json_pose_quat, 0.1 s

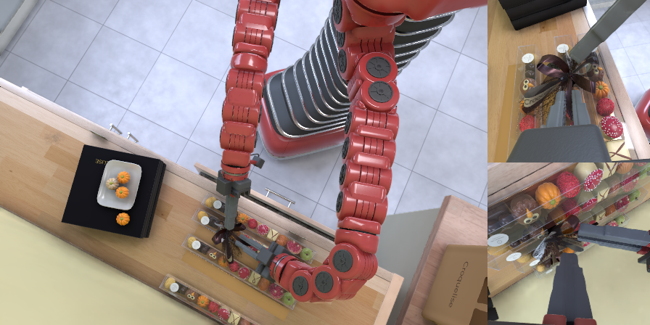R 516 535 95, 30 76 -58, -50 64 58, 0. L 496 586 64, 51 -53 -68, -72 -69 -1, 8. Camera 495 573 1029, -5 -19 -98, -97 24 1
{"right": {"position": [0.516, 0.535, 0.095], "rotation": [0.250, -0.178, 0.870, 0.385], "gripper": 0.000}, "left": {"position": [0.496, 0.586, 0.064], "rotation": [0.154, 0.842, -0.363, 0.367], "gripper": 0.008}}

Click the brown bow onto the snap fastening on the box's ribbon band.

{"right": {"position": [0.521, 0.553, 0.075], "rotation": [0.262, -0.162, 0.873, 0.378]}, "left": {"position": [0.496, 0.586, 0.063], "rotation": [0.153, 0.843, -0.363, 0.366], "gripper": 0.000}}
